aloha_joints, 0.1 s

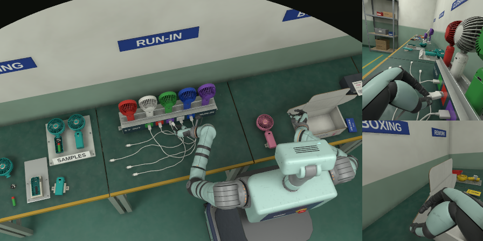R joints 8 40 -31 144 117 126 -96, 392 -248 255, 75 25 -62, 31 -95 -1, 14, tips 13 21 105, 13 58 105, 6 37 62. L joints 19 19 -24 89 103 118 -68, 502 338 117, 75 29 -60, 37 -93 1, 0, tips 13 -33 104, 14 -47 105, 5 -38 52. Torso joints 373. Base. Camera -229 516 1894, 39 -11 -91, -23 -97 2
[0.327, 0.333, -0.421, 1.562, 1.805, 2.057, -1.191, 0.00, 0.013, -0.033, 0.104, 0.014, -0.047, 0.105, 0.005, -0.038, 0.052, 0.140, 0.701, -0.539, 2.511, 2.049, 2.197, -1.672, 0.17, 0.013, 0.021, 0.105, 0.013, 0.058, 0.105, 0.006, 0.037, 0.062, 0.373, 0.000, 0.000, 0.000]

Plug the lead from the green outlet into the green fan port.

[0.278, 0.411, -0.415, 1.684, 1.926, 1.937, -1.225, 0.00, 0.013, -0.040, 0.102, 0.015, -0.041, 0.103, 0.005, -0.038, 0.052, 0.140, 0.701, -0.539, 2.510, 2.049, 2.197, -1.672, 0.17, 0.013, 0.021, 0.105, 0.013, 0.058, 0.105, 0.006, 0.037, 0.061, 0.373, 0.000, 0.000, 0.000]
